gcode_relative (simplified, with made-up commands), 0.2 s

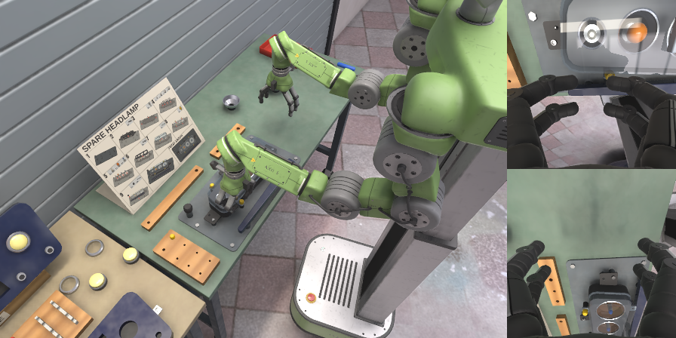R 466 -280 136, 0 0 -100, -97 26 0, 114, tips 18 -65 147, 18 65 147, -18 65 147, -18 -65 147. L 470 162 108, 1 1 -100, -31 -95 -1, 30, tips 18 23 130, 18 -23 130, -18 -23 130, -18 23 130. Base. Camera 213 749 1094, 20 -58 -79, -94 -33 0

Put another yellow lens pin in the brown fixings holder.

T1 G91 G1 X0.0 Y0.0 Z0.0 A0.0 B0.0 C0.0 S114.0
T2 G91 G1 X-15.8 Y-16.4 Z-13.0 A0.2 B-0.2 C-0.4 S29.6
